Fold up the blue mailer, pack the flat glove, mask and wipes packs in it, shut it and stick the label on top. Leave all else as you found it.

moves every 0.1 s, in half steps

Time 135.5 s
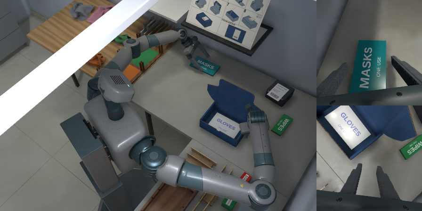C554 R594863461509596525599488509040e576802360 L549893616558577473459499409119e437825591

L499530497
hold
hold
L496498499500500500494
hold
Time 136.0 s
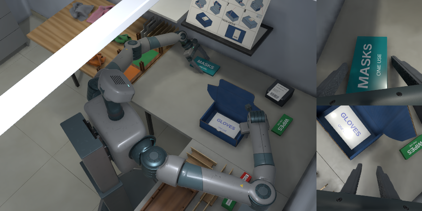C554 R594863461509596525599488509040e576802360 L549897616558577473459500409114e438827591

L498498499500500500494
hold
L498496499500500500494
hold
L497496497500500500494
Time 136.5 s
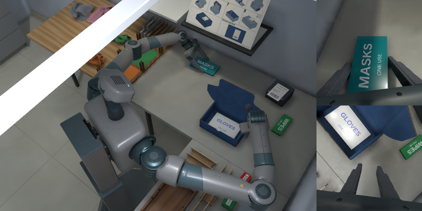C554 R594863461509596525599489509040e576802360 L549897616558577473459499409102e438827591

hold
L498498499501500498494
L498498499
hold
L497498497500500500494
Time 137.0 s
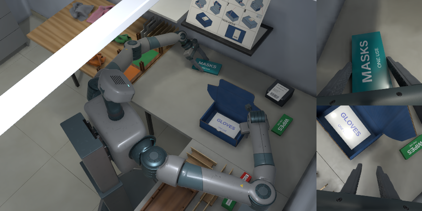C554 R594863461509596525599489509040e576802360 L549897616559576473459500409093e438827591

hold
hold
L498498499500500500504
hold
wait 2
L490472481500506500500
